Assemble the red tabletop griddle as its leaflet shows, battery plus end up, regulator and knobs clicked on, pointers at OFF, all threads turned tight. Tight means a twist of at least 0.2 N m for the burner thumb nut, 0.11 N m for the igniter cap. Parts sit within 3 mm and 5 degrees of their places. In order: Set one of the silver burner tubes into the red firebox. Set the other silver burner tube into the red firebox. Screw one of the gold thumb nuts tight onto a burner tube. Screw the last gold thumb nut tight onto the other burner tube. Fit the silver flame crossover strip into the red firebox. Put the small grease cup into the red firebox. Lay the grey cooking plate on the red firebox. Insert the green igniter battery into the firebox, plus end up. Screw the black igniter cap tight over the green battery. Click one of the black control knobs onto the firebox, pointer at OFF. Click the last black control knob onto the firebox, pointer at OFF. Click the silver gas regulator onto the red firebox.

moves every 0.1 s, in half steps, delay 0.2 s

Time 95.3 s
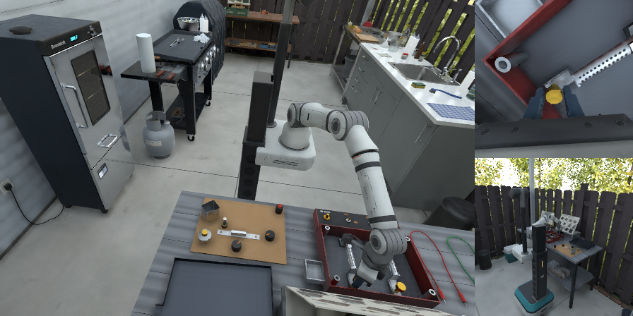C539 R614704342500600498560502580026e602606427

R500500500500594500500
R500500500501610498500
R500500500499616497500
R500500500499618497500
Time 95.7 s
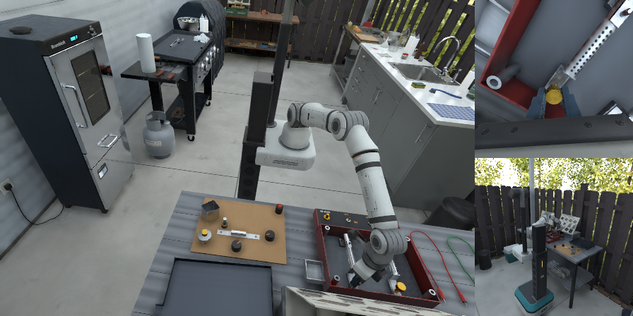C539 R614704342500600498593501536026e603606427

R500500500499618497500
R498500499499618497500
R498500499499618497500
R498500499498618499500
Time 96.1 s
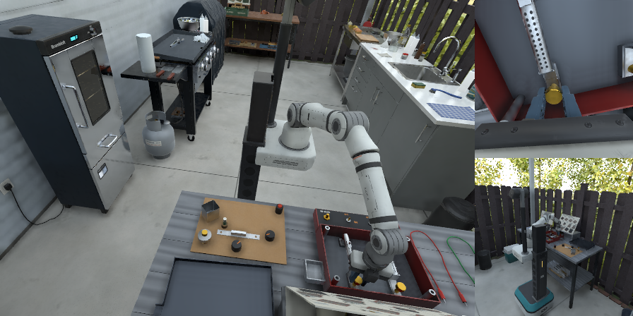C539 R614704342500600498592500460026e603606427

R498500499498618499500
R498500499497618498500
R498500499497618498500
R497500501497618498500
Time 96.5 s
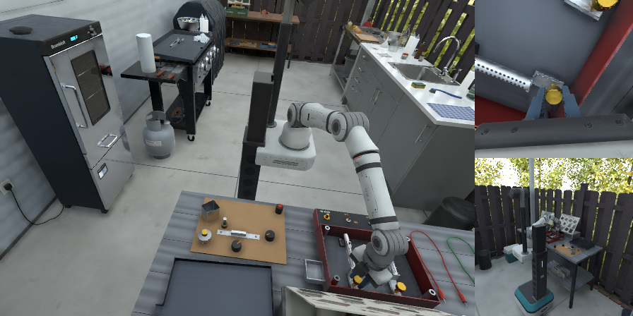C539 R615704342500600499527499404026e603607427

R497500501498618499500
R497500501498614499500
R497500501498602499500
R499500502500584500500
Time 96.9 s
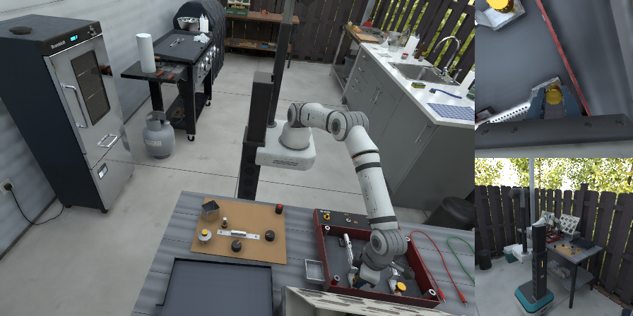C539 R615704342500600499442499418026e602607427

R499500502500550500500
hold
hold
hold
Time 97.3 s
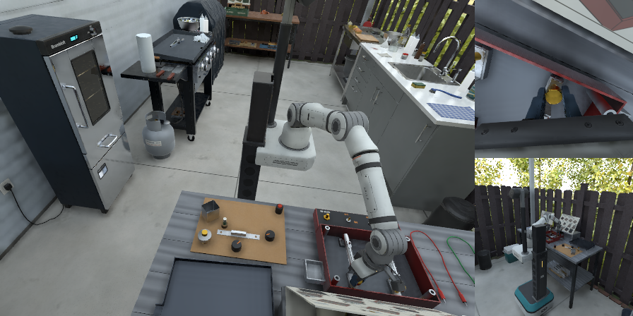C539 R614704342500600498406500466026e603606427

R499500502500498500510
R499500502500492500509
R499500502500464500500
R500498500500432500500
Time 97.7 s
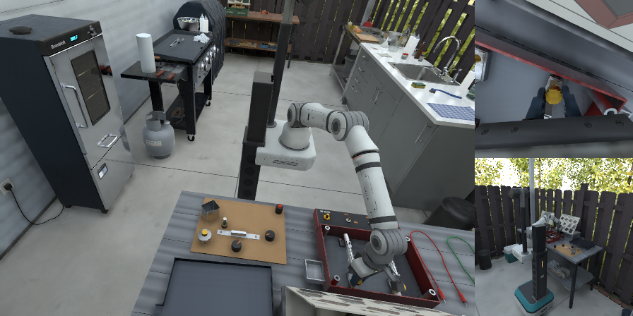C539 R614704342500600498406499466030e603606427

R500500500501406503500
R500500500501390503500
R500500500500384500500
R500500500500382500500
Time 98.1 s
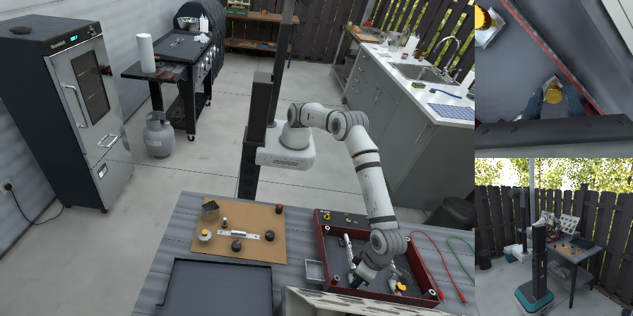C539 R614704342500600498439498421035e603606427

R500500500502382501500
R500500500502382501500
R500500500502382501500
R500498500499382502500
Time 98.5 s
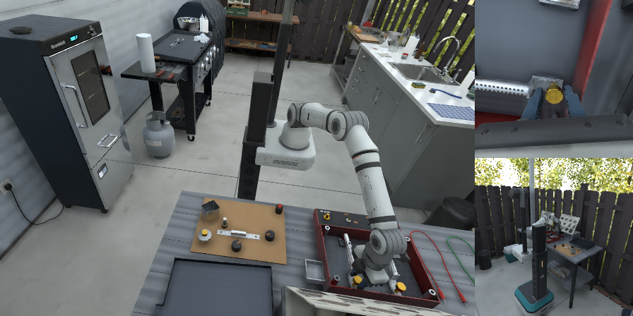C539 R614704342500600498522498403035e602606427

R500498500499382502500
R500500500502382501500
R500500500502384501500
R500500500500384500500
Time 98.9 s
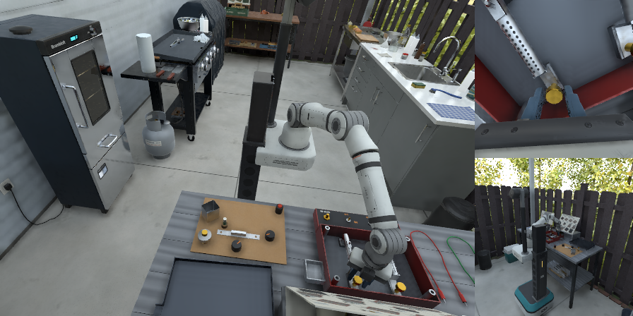C539 R614704342500600498594499466035e602606427

R500498500499382502500
R500500500501384503500
R500500500501398503500
R500500500500416500466
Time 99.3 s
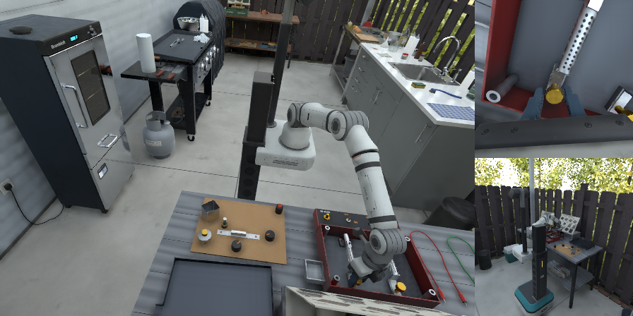C539 R614704342500600498586501551035e602606427

R500500500500450500500
R500500500500490500500
R500500500500534500500
R500500500500568500500
